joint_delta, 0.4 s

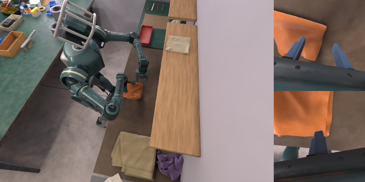R joints 81 30 -100 125 70 -82 79, 328 -66 845, 9 3 -100, 30 -95 0, 0. L joints 73 27 -82 97 78 -84 -22, 450 47 860, 0 -15 -99, 100 0 0, 66. Torso joints 367. Base. Camera 535 -707 1929, -9 52 -85, 99 17 0

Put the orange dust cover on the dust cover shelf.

R530504504492532513371500 L500500500500500500500500 B500500500
